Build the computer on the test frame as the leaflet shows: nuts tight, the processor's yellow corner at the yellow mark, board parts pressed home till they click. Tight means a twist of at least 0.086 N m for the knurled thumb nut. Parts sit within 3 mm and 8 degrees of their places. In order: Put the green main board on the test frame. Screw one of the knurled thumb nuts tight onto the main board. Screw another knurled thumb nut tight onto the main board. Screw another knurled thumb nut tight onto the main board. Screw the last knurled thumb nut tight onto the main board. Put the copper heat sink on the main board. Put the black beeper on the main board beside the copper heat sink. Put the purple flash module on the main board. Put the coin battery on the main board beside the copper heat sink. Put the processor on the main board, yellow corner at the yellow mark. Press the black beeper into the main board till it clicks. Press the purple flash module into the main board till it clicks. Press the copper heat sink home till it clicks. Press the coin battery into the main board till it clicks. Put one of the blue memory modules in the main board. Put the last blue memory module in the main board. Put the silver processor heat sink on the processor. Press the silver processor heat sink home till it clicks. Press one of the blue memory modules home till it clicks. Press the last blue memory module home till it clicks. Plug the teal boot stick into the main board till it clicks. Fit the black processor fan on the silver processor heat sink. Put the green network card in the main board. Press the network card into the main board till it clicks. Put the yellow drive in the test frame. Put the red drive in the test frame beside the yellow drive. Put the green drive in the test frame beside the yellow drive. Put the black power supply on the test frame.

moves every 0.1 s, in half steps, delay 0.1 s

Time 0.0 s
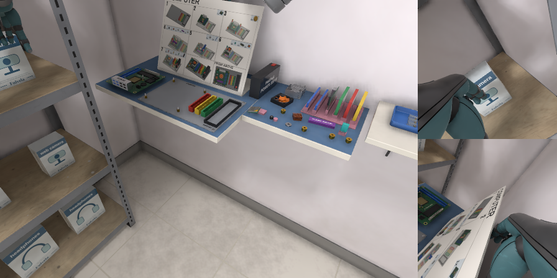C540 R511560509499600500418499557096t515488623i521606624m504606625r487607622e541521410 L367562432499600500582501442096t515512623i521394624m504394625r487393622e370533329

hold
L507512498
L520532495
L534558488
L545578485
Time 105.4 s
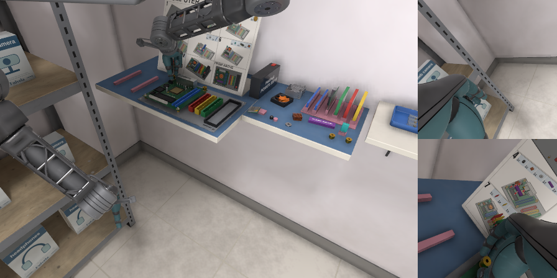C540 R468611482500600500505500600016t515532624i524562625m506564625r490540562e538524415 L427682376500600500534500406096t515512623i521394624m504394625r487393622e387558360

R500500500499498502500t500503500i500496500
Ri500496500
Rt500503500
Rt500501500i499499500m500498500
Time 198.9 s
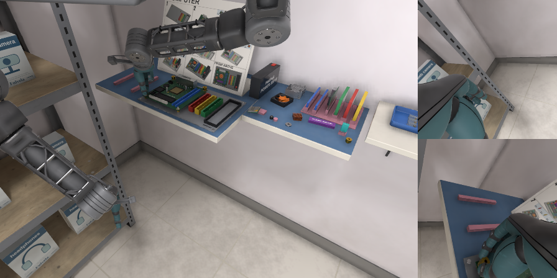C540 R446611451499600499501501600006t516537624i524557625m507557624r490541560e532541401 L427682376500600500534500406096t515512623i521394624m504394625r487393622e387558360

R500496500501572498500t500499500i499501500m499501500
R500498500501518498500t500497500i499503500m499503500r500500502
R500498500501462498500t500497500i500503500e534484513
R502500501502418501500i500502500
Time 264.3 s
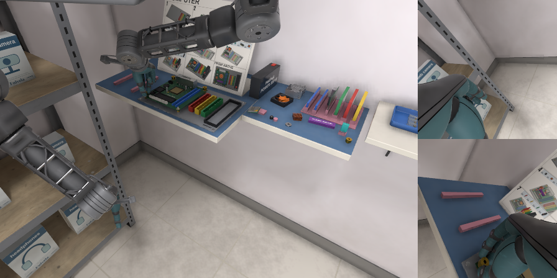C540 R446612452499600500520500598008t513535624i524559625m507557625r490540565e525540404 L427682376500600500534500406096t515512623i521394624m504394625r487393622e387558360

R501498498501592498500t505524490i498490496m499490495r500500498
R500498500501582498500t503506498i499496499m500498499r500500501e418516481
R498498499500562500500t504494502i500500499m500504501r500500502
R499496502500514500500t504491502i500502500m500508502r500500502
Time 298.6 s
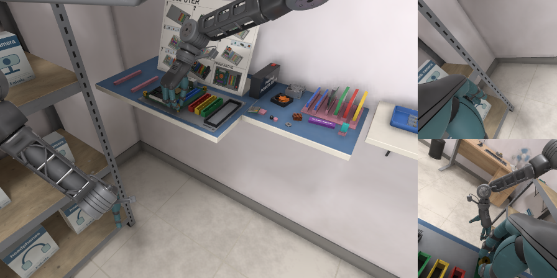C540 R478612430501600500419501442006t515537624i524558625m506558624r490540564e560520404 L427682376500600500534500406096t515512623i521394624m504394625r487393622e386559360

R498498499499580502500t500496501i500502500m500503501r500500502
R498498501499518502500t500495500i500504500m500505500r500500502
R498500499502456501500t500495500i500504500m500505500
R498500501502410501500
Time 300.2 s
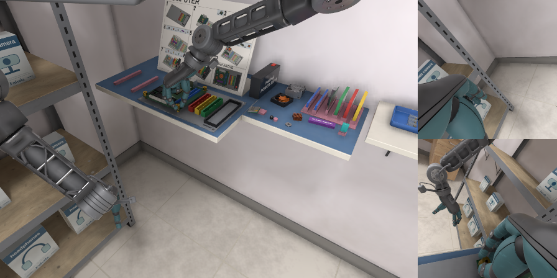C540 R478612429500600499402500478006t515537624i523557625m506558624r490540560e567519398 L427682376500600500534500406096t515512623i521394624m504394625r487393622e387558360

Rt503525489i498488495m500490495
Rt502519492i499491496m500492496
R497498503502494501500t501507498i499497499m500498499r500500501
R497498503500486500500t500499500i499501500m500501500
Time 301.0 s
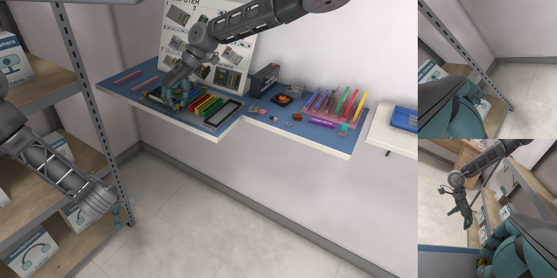C540 R478612430500600500418500442015t515532624i523561625m506563624r490540559e560520404 L427682376500600500534500406096t515512623i521394624m504394625r487393622e387558360

R500500500500396500500i500496500m500498501
R501500498498420499500m500497501
R502500501498480499500t500502499i500501500e484496514
R502500501501544498500t501512496i499496498m500497498r500500499
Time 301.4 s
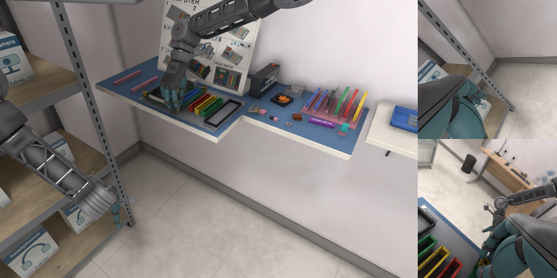C540 R477612430499600500457499410012t515533625i524559625m506560625r490540566e550520412 L427682376500600500534500406096t515512623i521394624m504394625r487393622e387558360

R502500501501588498500t501518494i499493498m500494497r500500497
R500500500500608500500t501510498i499496499m500497499r500500498e575498443
R498498499499602502500t501501500i500499500m500500501r500500501
R498498499499578502500t501496501i500502500m500502501
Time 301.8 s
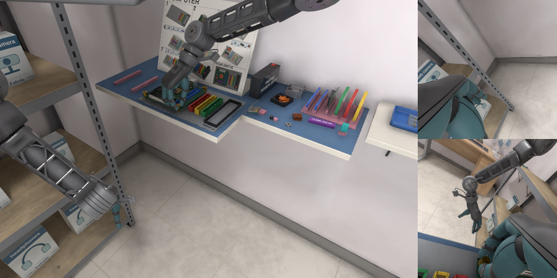C540 R478612430500600500410500457008t514536624i524559625m506559625r490540564e563519402 L427682376500600500534500406096t515512623i521394624m504394625r487393622e387558360

R498500501499518502500t501494500i500504500m500504500
R498500501500456500500i500504500m500504500
R498500499500410500500e443502551
R501500498500392500500t500506500i500495500m500496500
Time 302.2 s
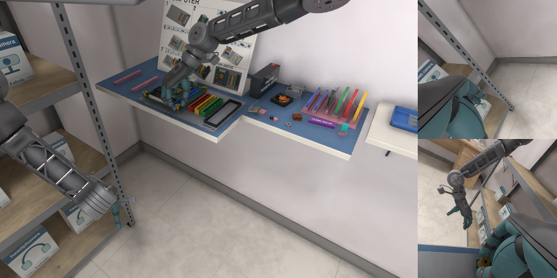C540 R478612430500600500419500442018t515530624i524563625m506563625r490540566e560520405 L427682376500600500534500406096t515512623i521394624m504394625r487393622e387558360

R502500499500398500500t500506500i500495500
R500500500500422500500i500495500m500495500
R500500500498482499500t500503499i499499500m500500499e482496514
R500500500498544499500t501513495i499495497m500496497r500500498
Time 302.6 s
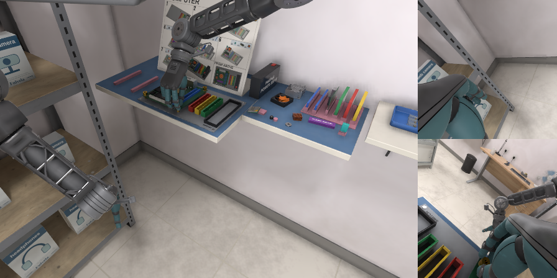C540 R477612430499600500456500410010t516534625i524559626m506559625r490540566e550520412 L427682376499600500534500406096t515512623i521394624m504394625r487393622e387558360

R502500499501588498500t502523491i498490496m499492496r500500497
R500500500501606498500t501514495i499494498m499495498r500500498e575498443
R498498499500602500500t501503499i499499500m500499500r500500501
R498498501499580502500t500496501i500502501m501502501r500500502
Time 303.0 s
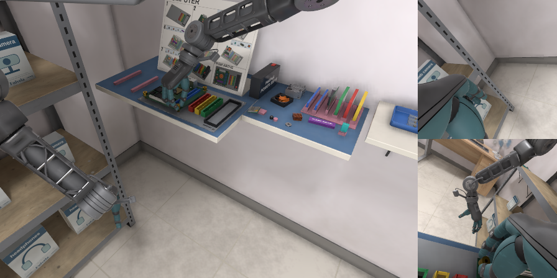C540 R478612430501600500410501457007t515536624i524558625m506558624r490540564e563519402 L427682376500600500534500406096t515512623i521394624m504394625r487393622e387558360

R498498501499518502500t500494501i500504501m501504501r500500502
R498500499501456502500t500495500i500504500m500505500e475500524
R498500501502410501500t500496500
R501500498500392500500t500506500i500495500m500496501
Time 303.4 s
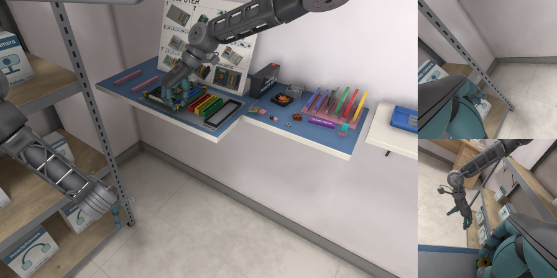C540 R478612430500600500419500442018t515530624i524562625m506563625r490540566e560519405 L427682376500600500534500406096t515512623i521394624m504394625r487393622e387558360

R501498498498398499500t500506500m500496501
R502500499498422499500t500506500i500495500e441494544
R502500501500482500500t500504499i499498499m500499499
R500500500501542498500t501513495i499494497m500496497r500500498
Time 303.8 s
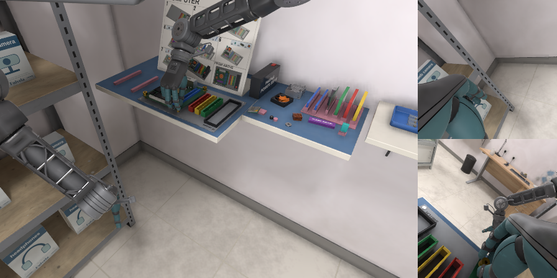C540 R478612430499600500456500410010t515534625i524558626m506559625r490540566e550519413 L427682376500600500534500406096t515512623i521394624m504394625r487393622e387558360

R501500498501588498500t502519493i498490496m499492496r500500497
R498500501500608500500t502511496i499495498m500495498r500500498e575498443
R498498501499602502500t501502500i499499500m500499500r500500501
R498498501499578502500t500497501i500502501m500502501r500500502
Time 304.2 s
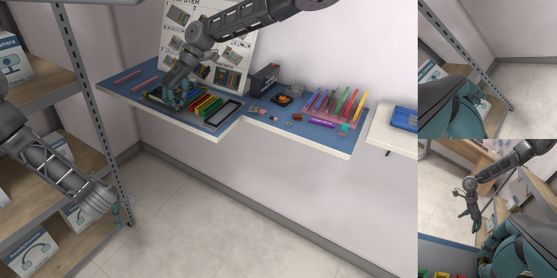C540 R478612430500600500410500457008t515535624i524557625m506558625r490540564e563519402 L427682376500600500534500406096t515512623i521394624m504394625r487393622e387558360

R498498501499518502500t500495501i500504501m500504501r500500502
R499500502500456500500t500495500i500505500m500506500
R499500502500410500500e443502551
R501500498500392500500t500506499i500496499m500495500r500500501
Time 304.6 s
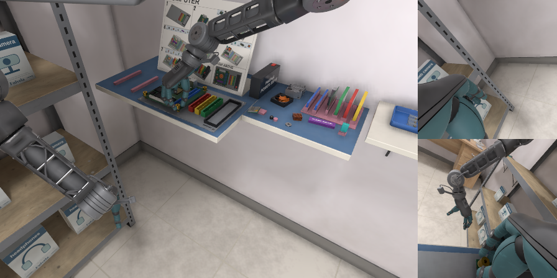C540 R478612430500600500419500442018t515530625i524562626m506564625r490540565e560520405 L427682376500600500534500406096t515512623i521394624m504394625r487393622e387558360

R501500498500398500500t501511498i499493499m500495499r499500500
R501500498500422500500t500506500i500495500m500497500r500500501e439496542
R501500498498482499500t500506498i499498499m500499499r500500499
R500500500499542498500t501516494i498493497m500494497r500500497
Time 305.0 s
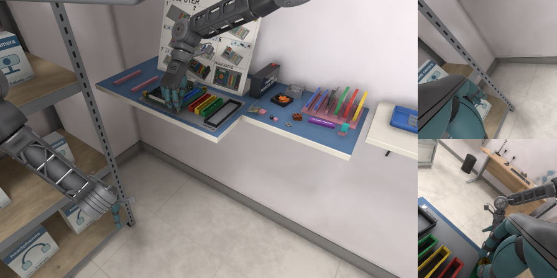C540 R478612430499600500456500410010t515534625i524558626m506559625r490540566e550519413 L427682376500600500534500406096t515512623i521394624m504394625r487393622e387558360

R501500498501588498500t502523490i498489495m499490495e566502455
R498500499500608500500t502514495i499493498m499494498
R498498499499602502500t500503499i500498500m500499500r500500501e568494446
R498498501499578502500t500497501i500502501m501503501r500500502
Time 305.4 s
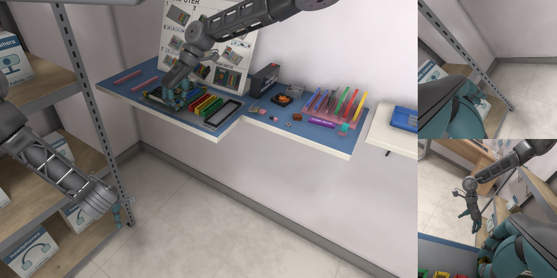C540 R478612430500600500410500457007t515536624i524558625m506558624r490540563e563519402 L427682376500600500534500406096t515512623i521394624m504394625r487393622e387558360

R498498501500518500500t500495500i500504500m501505500
R500500500500456500500t500496500i500504500m500505500
R498500501502410501500m500503500
R500500500500392500500t500505500i500496500m500497501r500500501e426500561
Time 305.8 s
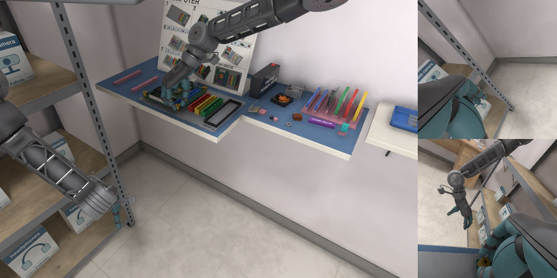C540 R478612430500600500419500442017t515531624i524562626m506563624r490540565e560520405 L427682376500600500534500406096t515512623i521394624m504394625r487393622e387558360

R501500498500398500500t500505500m500497501
R502500499498420499500m500496501
R502500499498480499500t500504499i499497499m500499499
R500500500500544500500t502514495i498493497m499494497r500500498e532498481
